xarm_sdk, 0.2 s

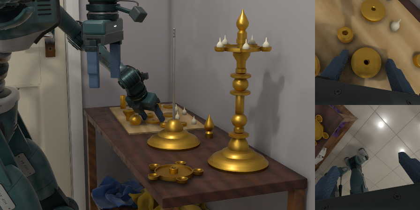R 301 -389 1020, 1 0 -100, -33 -94 -1, 110. L 441 340 747, 41 49 -77, 77 -64 1, 69. Base. Camera 341 -1462 1199, 6 97 -22, 100 -7 0
right.set_servo_cartesian([300.6, -388.9, 1020.1, -179.7, -0.2, -19.3])
right.set_gripper_position(850)
left.set_servo_cartesian([441.3, 340.3, 747.5, 179.4, -39.6, 50.4])
left.set_gripper_position(532)
base.move(0.0, 0.0, 0.0)

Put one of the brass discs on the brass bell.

right.set_servo_cartesian([300.6, -388.9, 1020.0, -179.7, -0.2, -19.3])
left.set_servo_cartesian([442.2, 341.3, 746.0, 179.3, -39.6, 50.5])
base.move(-0.1, 0.1, 0.0)
